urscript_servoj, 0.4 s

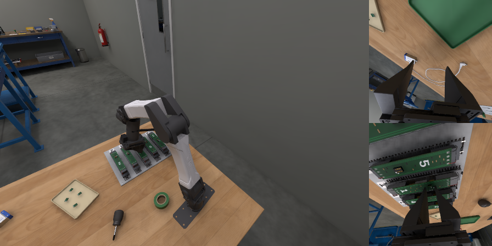R joints 2 19 95 63 75 -80, 419 -288 909, 4 26 -97, -99 14 0, 20. L joints -11 -8 110 56 80 16, 350 315 985, 40 -10 -91, -38 89 -26, 75. Camera -101 -63 1507, 53 -57 -63, -73 -68 0
servoj([0.0303, 0.3349, 1.6563, 1.1029, 1.3131, -1.3980]) # right
rq_move(186) # right
servoj([-0.1934, -0.1365, 1.9208, 0.9727, 1.3991, 0.2868]) # left
rq_move(0) # left

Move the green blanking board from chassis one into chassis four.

servoj([0.0310, 0.3365, 1.6558, 1.1105, 1.3132, -1.3966]) # right
rq_move(200) # right
